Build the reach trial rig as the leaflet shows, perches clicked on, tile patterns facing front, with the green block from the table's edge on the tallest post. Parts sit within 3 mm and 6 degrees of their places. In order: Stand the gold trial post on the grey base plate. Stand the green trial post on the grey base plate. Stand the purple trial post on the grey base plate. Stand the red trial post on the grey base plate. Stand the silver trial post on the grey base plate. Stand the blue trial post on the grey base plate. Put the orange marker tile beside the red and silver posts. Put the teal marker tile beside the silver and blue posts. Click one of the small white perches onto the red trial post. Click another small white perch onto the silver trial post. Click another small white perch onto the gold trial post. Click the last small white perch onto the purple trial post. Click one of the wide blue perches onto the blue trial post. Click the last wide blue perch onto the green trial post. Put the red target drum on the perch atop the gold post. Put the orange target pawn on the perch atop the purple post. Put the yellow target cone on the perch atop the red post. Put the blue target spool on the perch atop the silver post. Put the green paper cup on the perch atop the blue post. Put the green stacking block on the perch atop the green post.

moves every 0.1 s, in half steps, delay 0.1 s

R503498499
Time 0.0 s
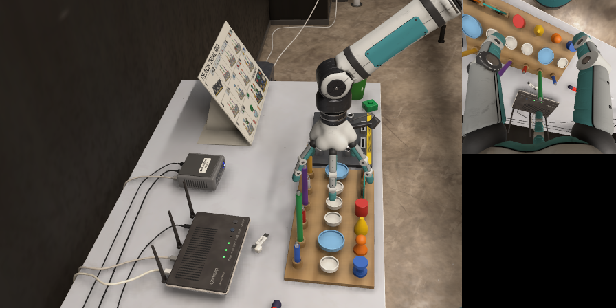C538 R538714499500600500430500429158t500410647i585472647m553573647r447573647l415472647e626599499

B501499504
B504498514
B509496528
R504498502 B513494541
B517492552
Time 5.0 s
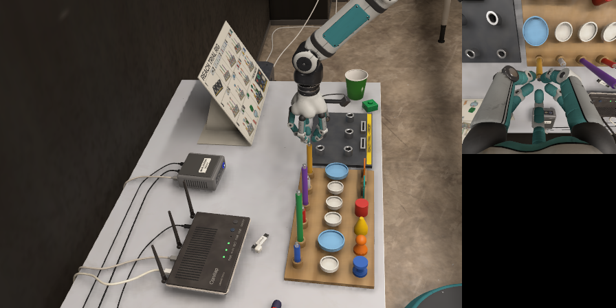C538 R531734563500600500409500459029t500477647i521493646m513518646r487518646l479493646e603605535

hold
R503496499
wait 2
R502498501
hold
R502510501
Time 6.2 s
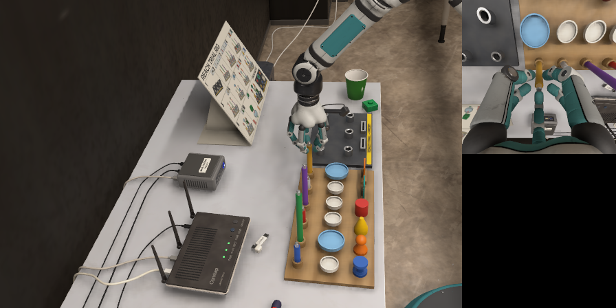C538 R531744563500600500409500458029t500478647i521493647m513518647r487518647l479493647e598609537

R502502501499500502500t500506500m497496500r503496500
Rt500506500i495502500m497495500r503495500l505502500
Rt500505500i495502500m497496500r503496500l505502500
Rt500502499i498501499m499498499r501498499l502501499
Rt500508496i489503494m493491494r507491494l511503494
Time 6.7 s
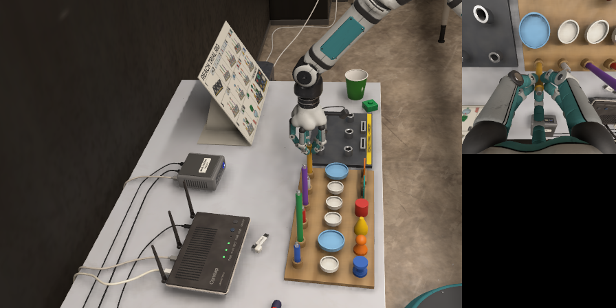C538 R531744563500600500409500458015t500485647i515495646m509512646r491512646l485495646e598609537

Rt500511494i485505491m491487491r509487491l515505491
R503490499t500515492i481506488m488483488r512483488l519506488
R503474499t500517489i478507485m486481484r514480484l522507485
R503462504t500517490m486481485r514481485
R506454510t500516491i480507487m486482486r513482486l520507487
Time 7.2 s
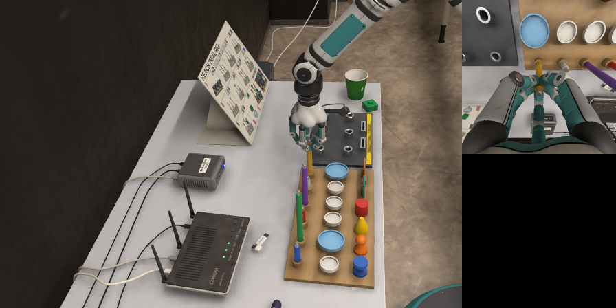C538 R531739563500600500409499458010t500487646i512496645m508510645r492510645l488496645e601607536

R514452525t500515491m487483486r513483486
R523454551i481506488m487483487r513483487l519506488
R532464572t500513492i483506489m488485488r512485488l517506489
R535478582i484505490m489486489r511486489l516505490
R536496581t500512493i485505491m490487490r510487490l515505491
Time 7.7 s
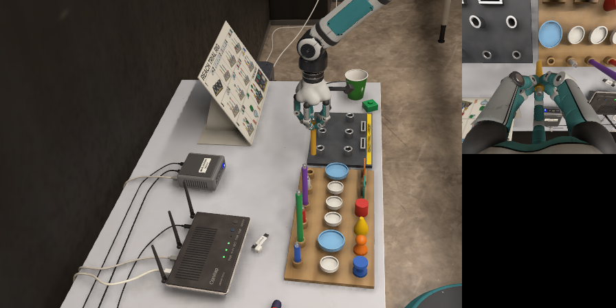C538 R537729578499600499409499458010t500487646i512496645m508511646r492511646l488496645e607603540

R532514572t500511494i486505492m490487491r510487491l514505492
R524526552m491488491r509488491
R513530530502500501500t500510494i487504492r509488492l513504492
R507522513i488504492m491489492r508489492l512504492
R505510503t500509495i489504493m492490493r508490493l511504493
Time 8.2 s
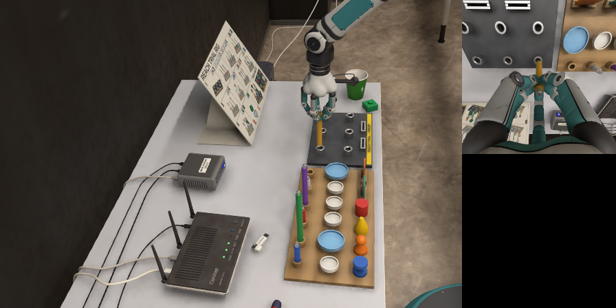C538 R542736590499600500409499458011t500487646i513496646m508511646r492511646l487496646e607607547

R503500499i489504494l511504494
hold
hold
R503512499
R503528499t500508495i490503494r507490493l510504494
R503534499m493491493
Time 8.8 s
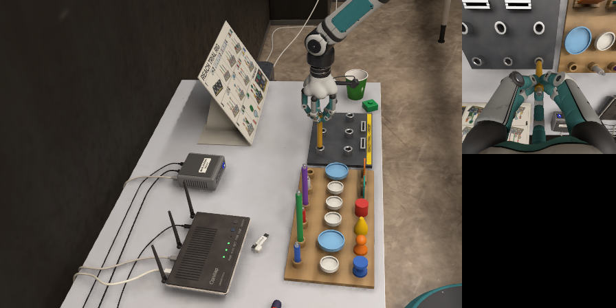C538 R542738590499600500409499458011t500487646i513496646m508511646r492511646l487496646e606608548

R503530499t500506497i493503496m495493496r505493496l507503496
R503518499t500502499i497501499m498498499r502498499l503501499
R503506499t500500501i501500500m500501500r500501500l499500500
Rt500499500
Rm500501499r500500499
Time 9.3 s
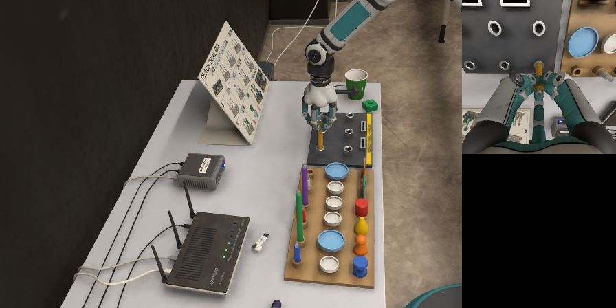C538 R542743590499600500409499458014t500486647i514496646m509512647r491512647l486496646e604610549

Rt500499499i501500499m501501499r499501499l499500499
Rt500497500i503499500m502502500r498502500l497499500
Rt500492500i508497500m504506500r496506500l493497500
Rt500492500m504506501r496506501l492497501
Ri505498501l495498501
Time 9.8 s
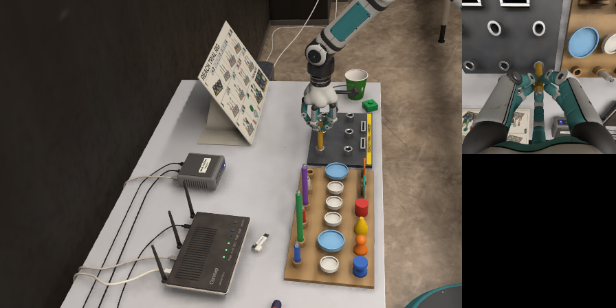C538 R542744590499600500409499458023t500480646i519494646m512516646r488516646l482494646e604610549

R503496499
R503480499
R501464498
R499448493
R496440482i501500500l499500500
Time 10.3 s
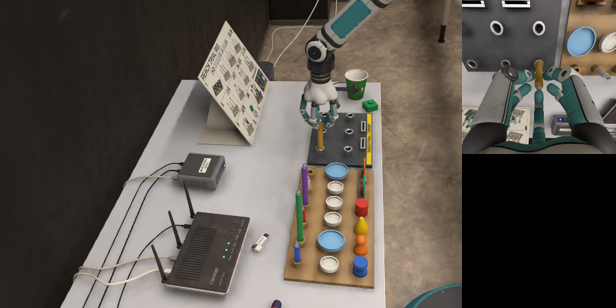C538 R542739590499600500409499458031t500477646i522493647m514519647r486519647l478493647e607607547

R487440457
R480448432
R477460415
R477468408
R476474405
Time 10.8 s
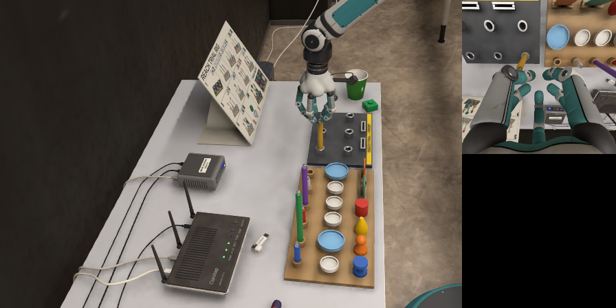C538 R537725574499600500409499458031t500476646i523493647m514519647r486519647l477493647e610600536

R477478404
R479478405
R479478405
R479478405
R479478405498500499500
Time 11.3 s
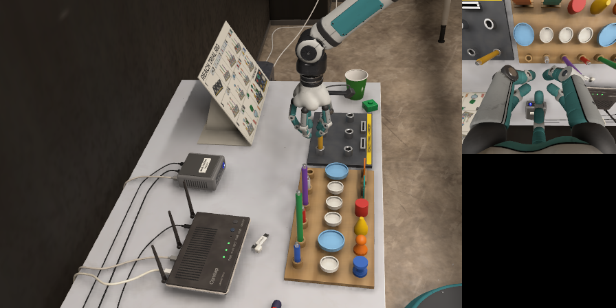C538 R530719547499600501409500458031t500476646i523493647m514519647r486519647l477493647e611597525

R478476406
R478476406
R478476406
R476478405
R478484406
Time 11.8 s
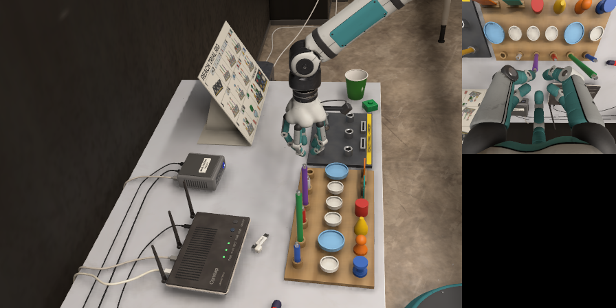C538 R523713521500600500409500458031t500476646i523493647m514519647r486519647l477493647e610597515

R478492406
R479506412
R483522423
R489530449
R495528475
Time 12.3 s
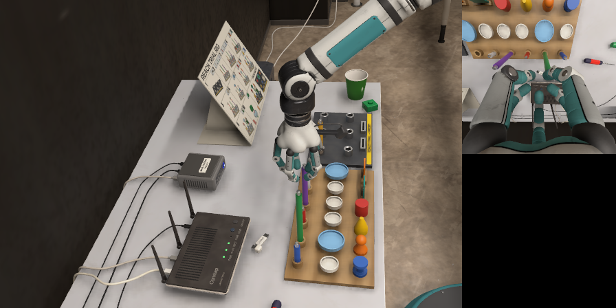C538 R517716496500600500409500458031t500476646i523493647m514519647r486519647l477493647e604601507

R499516493
hold
hold
hold
hold
R504498502
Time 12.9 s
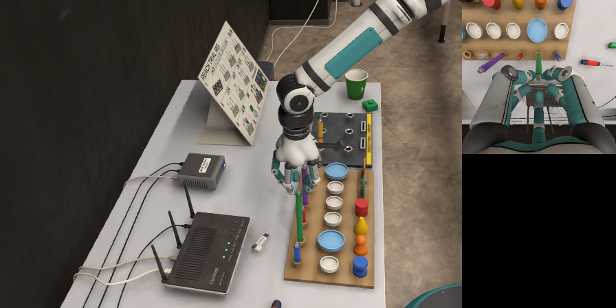C538 R516718495500600500409500458031t500476646i523493647m514519647r486519647l477493647e603602506

R505498503
hold
hold
hold
R502518501
R502538501500502500500
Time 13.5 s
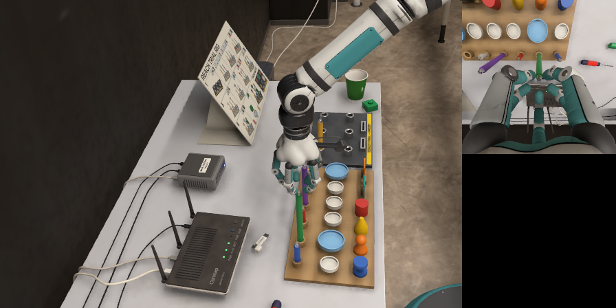C538 R517720495500600500409500458031t500476646i523493647m514519647r486519647l477493647e602602506

R502544501
R502538501500500500500t500501500i498500500m499499500r501499500l502500500
R504524502t500505500i495501500m497496500r503496500l505502500
R504508502t500508500i492502500l506502500
Rt500505500i495502500m497496500r503496500l505502500
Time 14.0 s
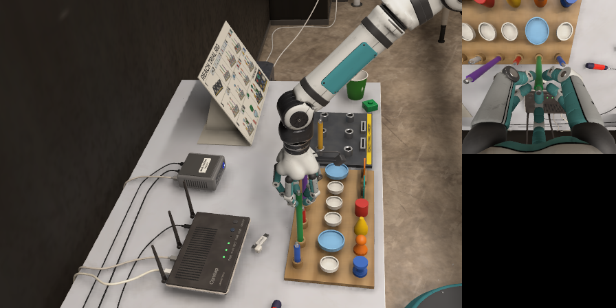C538 R516729495500600500409500459024t500481646i519494647m512516647r488516647l481494647e598606506

Rt500505500i495502500m497496500r503496500l506502500
Ri496502500m497496500r503496500
Rt500507497i490503495m494492495r506492495l510503495
R502494501t500501500i498501499m499498499r501498499l502500499
R504480502t500504498i494502497m496495497r504495497l507502497
